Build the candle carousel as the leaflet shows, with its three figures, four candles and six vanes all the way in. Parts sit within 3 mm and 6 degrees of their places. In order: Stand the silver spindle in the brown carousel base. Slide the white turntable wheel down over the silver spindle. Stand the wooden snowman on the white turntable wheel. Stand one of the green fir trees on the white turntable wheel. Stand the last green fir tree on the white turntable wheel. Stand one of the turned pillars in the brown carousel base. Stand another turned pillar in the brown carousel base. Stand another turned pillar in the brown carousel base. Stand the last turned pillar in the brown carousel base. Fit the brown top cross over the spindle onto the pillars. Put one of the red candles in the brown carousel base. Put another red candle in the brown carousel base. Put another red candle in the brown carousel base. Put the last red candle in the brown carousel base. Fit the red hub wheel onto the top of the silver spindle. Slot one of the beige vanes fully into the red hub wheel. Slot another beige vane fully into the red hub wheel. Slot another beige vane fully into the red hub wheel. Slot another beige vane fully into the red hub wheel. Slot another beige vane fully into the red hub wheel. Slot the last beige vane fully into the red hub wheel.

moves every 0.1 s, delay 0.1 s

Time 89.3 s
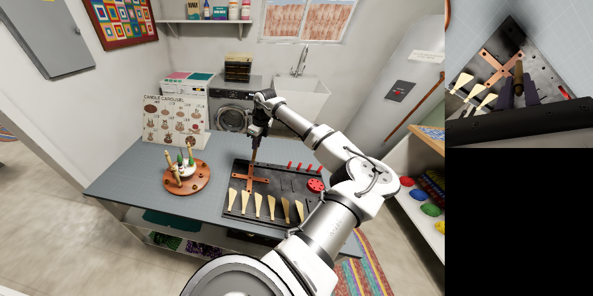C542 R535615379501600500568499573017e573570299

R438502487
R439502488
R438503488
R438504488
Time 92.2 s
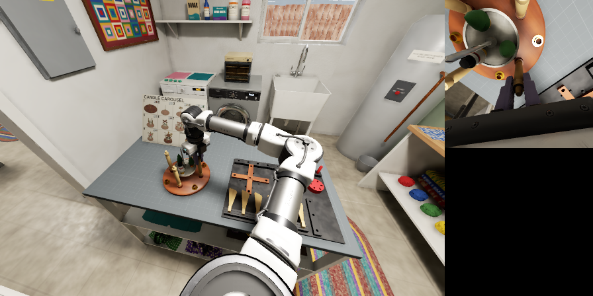C542 R472626368500600500568500573017e550572322

R500501500500500500500
hold
hold
hold
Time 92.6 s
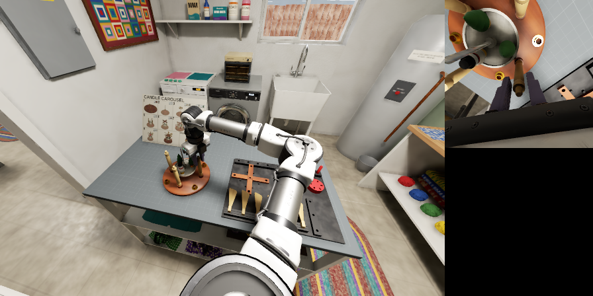C542 R472626368501600500568500573028e550572322

R500488500
R500476500
R500468500500499500500
R501468499500497500500
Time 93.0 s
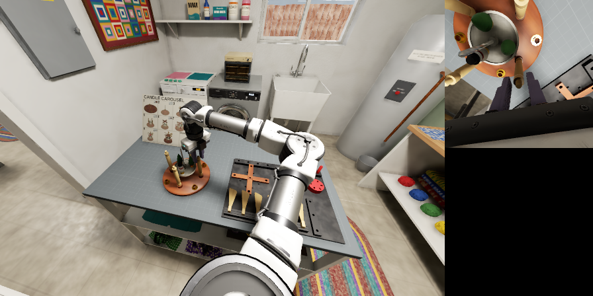C542 R472620368500600500568500573028e549570322

R507474496500495500500
R515484493500493500504
R526498492500491500500
R536511493500489500507
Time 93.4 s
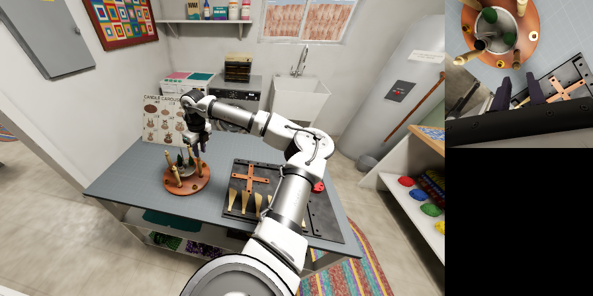C542 R476611365500600500562500578028e551565319

R545523496500487500500
R549531498500486500500
R550536500500486500500
R549537500500486500503
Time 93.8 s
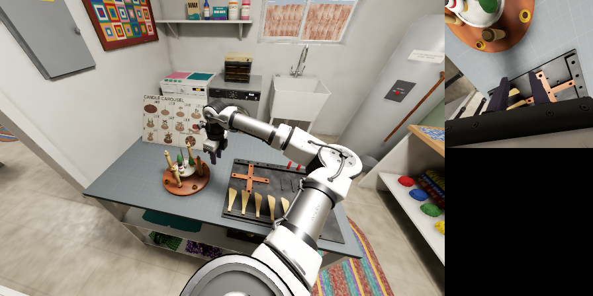C542 R495621364500600500546500589035e564570310

R549538501500487500500e525527473
R549538501500488500500e522525473
R546536501500490500500
R541532501500492500500
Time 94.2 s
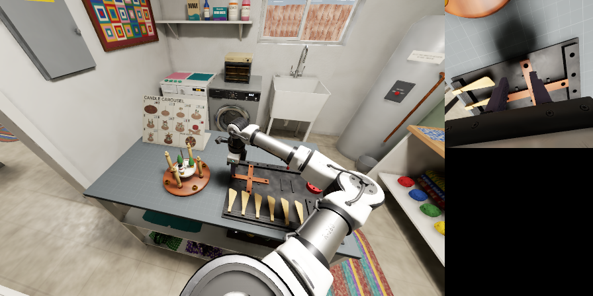C542 R515637364500600500529500596038e575581298

R530522501500495500500
R520515500500497500500
R510508500
hold
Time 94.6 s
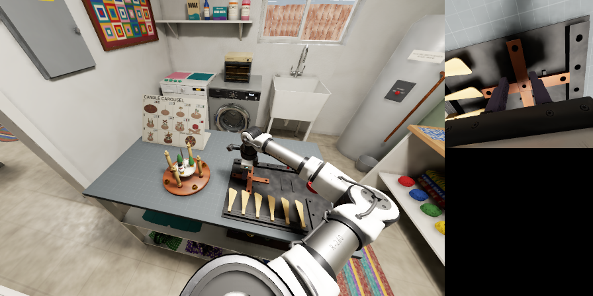C542 R527646364499600500523501597038e580586291

hold
hold
R501508502500500499500
R501516503
R501519502
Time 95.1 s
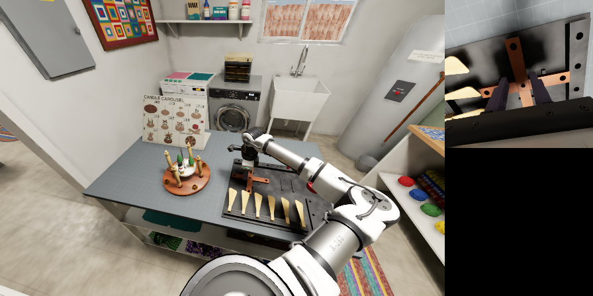C542 R527647364500600500523500597038e580586291

R500515501
R500508500
hold
R500500500
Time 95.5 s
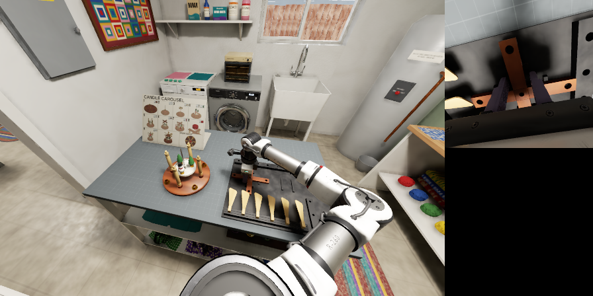C542 R528653365500600500523500597038e579589291

R500500500501500500462
hold
R500500500500500500500
hold
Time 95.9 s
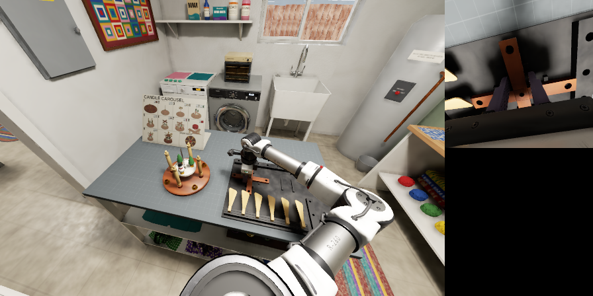C542 R528653365500600501523499597026e579589291

R500500500
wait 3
R500497500503500499500
R500495501505500499500
R501494503504500499500
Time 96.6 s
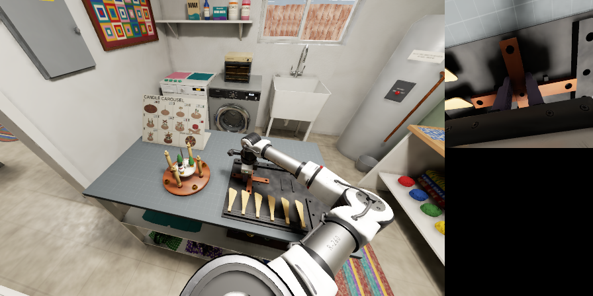C542 R528653365501600502523498597023e580589290

R501495506
R501494506
R500490504
R500482502
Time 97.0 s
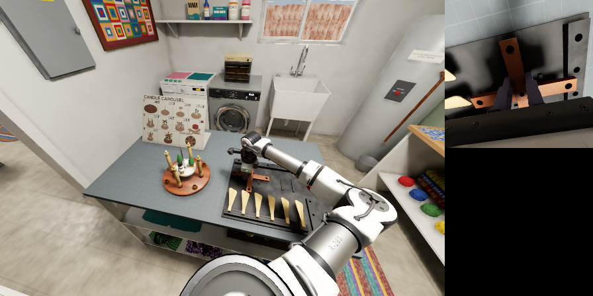C542 R528650367502600505523495597023e580588290

R498476501
R489469502
R477465503
R465462504499500500500
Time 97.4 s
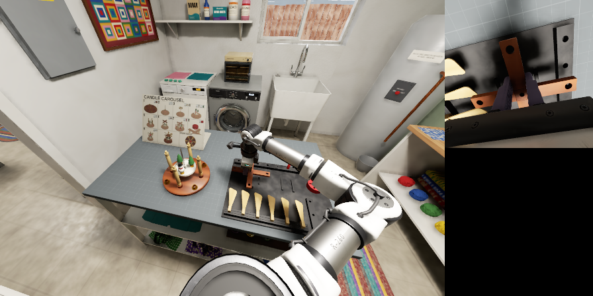C542 R526641368502600505523494597023e579583292

R458462506e479484529
R454464507499500500500
R452466506499500500500
R451467505499500500500
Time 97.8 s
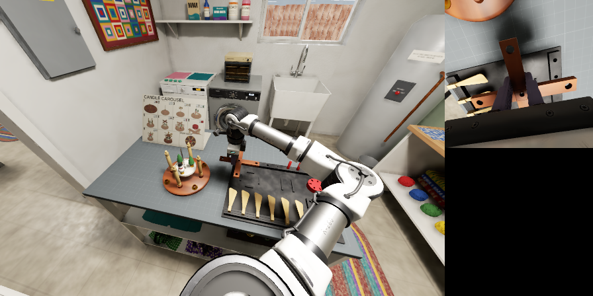C542 R510625370502600504523496597023e571575303

R450468505
R449470504499500500500
R448472503
R447474502499500500500
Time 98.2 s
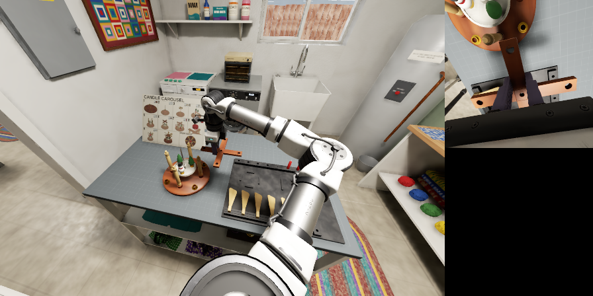C542 R489612372502600503523497597023e558567315

R445477501499500501500
R443482500
R444489499499500500500
R451498500
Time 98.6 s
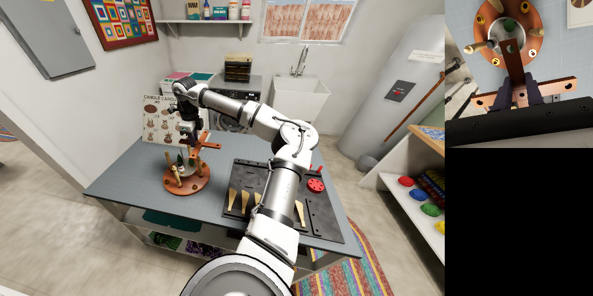C542 R466602373501600501523498597023e541561325

R460505501
R473510502
R484512502
R493509501
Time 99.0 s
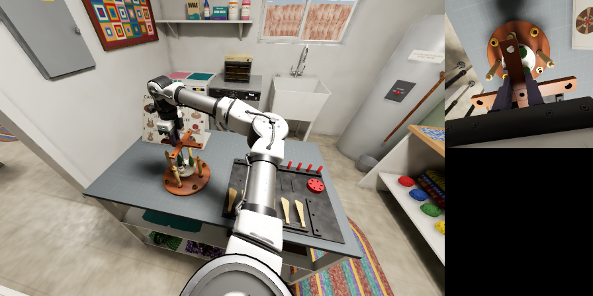C542 R449603373502600501523499597023e526560330

hold
hold
hold
hold
hold
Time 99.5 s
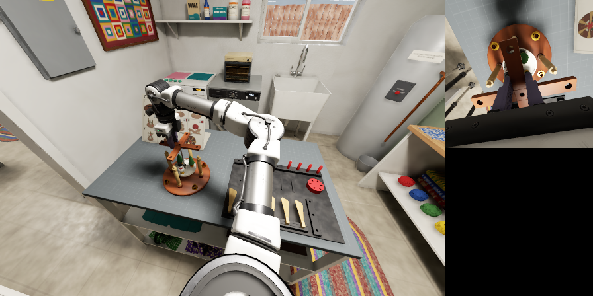C542 R447606373501600501523499597023e525561331

R500502499500500501500
R500504498
R501505498
R501505499
R500506499
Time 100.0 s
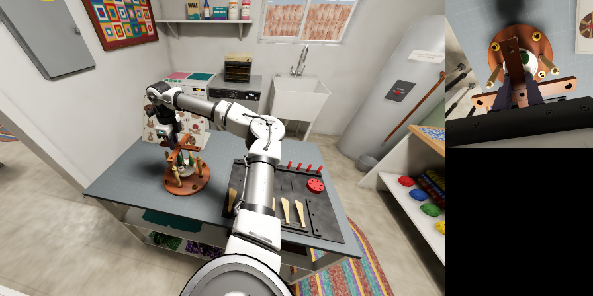C542 R447607373500600501523499597023e526562331

R500506500
R500506500
R500505500
R500505500
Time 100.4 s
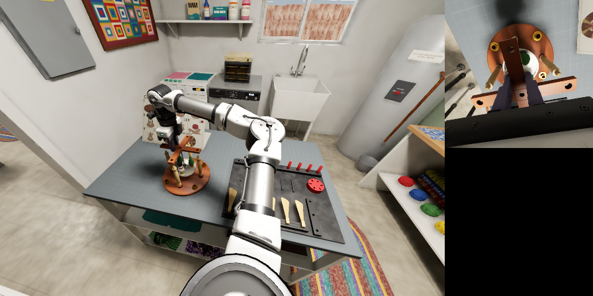C542 R447610373500600501523499597023e527563331

R500506500
R499506501
R499505501
R500505500
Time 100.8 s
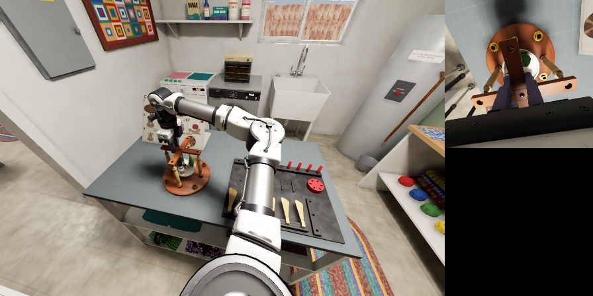C542 R447612373500600501523499597023e527565331

R500506500
R500506500
R500505500
R500505500
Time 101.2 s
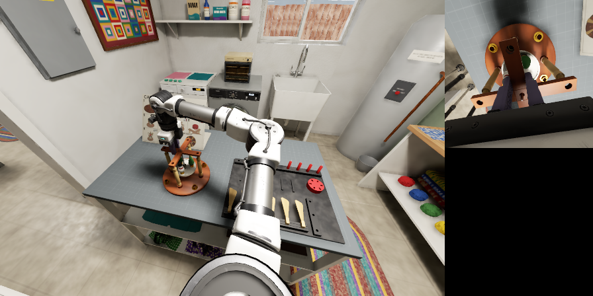C542 R447614373500600501523499597023e527566331

R500506500
R500506500
R500506500
R500505500
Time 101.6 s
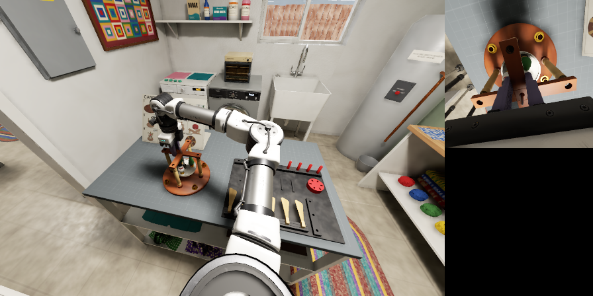C542 R447617373500600501523499597023e527567332

R500505500
R500505500
R500504501
R501502501
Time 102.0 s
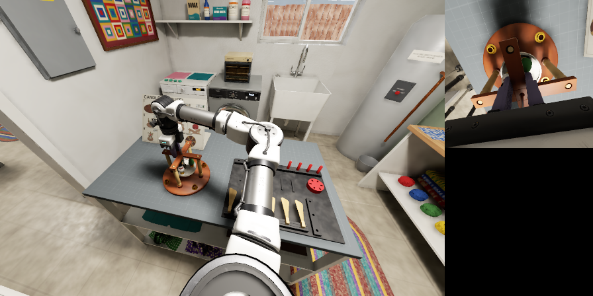C542 R447619373500600501523499597023e527568332

R500501500500500501515
hold
R500501500
hold
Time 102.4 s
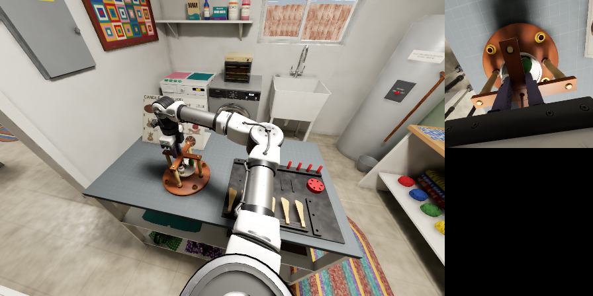C542 R447620373500600501523499597023e527569332

R500501500500500500500
hold
R500499500
hold
hold
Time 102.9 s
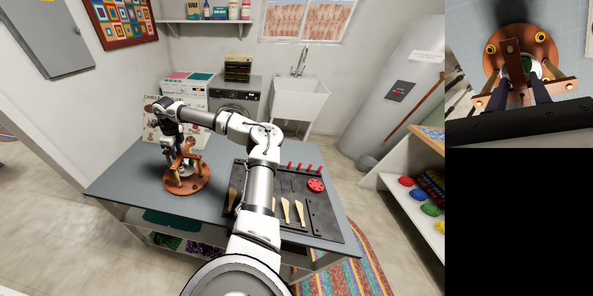C542 R447620373500600501523499597038e527569332

hold
R500488500500499500500
R501476500500498501500e500493499
R507466498500495501500
R515465497500494502500
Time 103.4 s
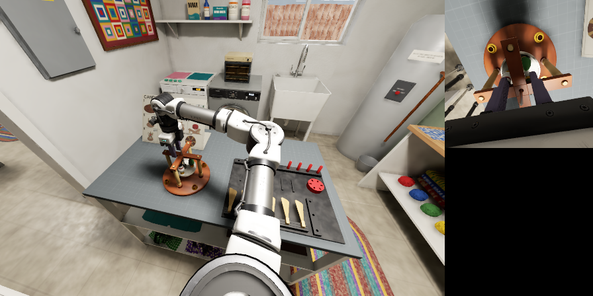C542 R447615373499600501521499598038e527567331

R527470497500492502500
R537480497500491502497
R548492499500490503500
R556500502500489504500
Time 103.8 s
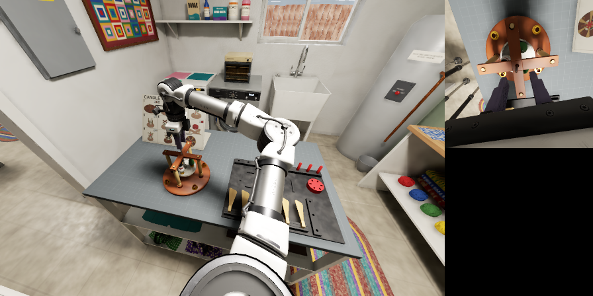C542 R458603372497600501510499599038e536563327

R560506504500488504500
R561510504500487503500
R560512504499486503500
R560512505499486503496
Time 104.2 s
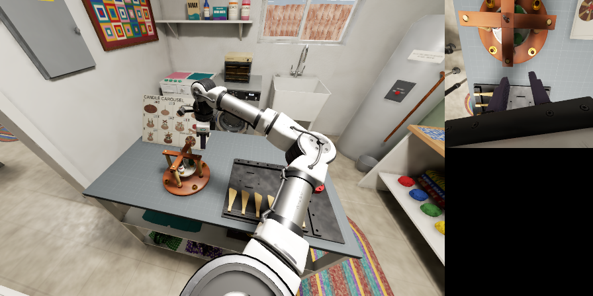C542 R482605373491600500493499600035e555568317

R560513505499487503500
R560513505499487503500
R560513505499486503500
R560513505499486503500e519504478
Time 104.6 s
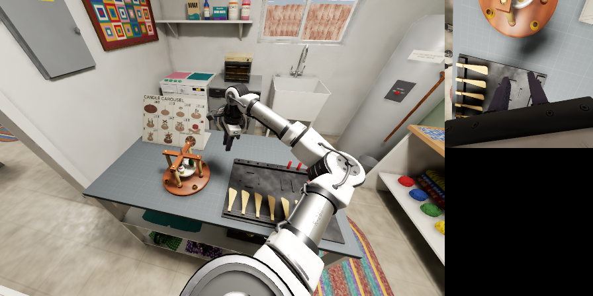C542 R507610374486599497474500597031e568575307

R561513504498486503500e516501480
R561512504498486503496e512499484
R560512504498486503500e508498489
R561513504498487503500e506492490
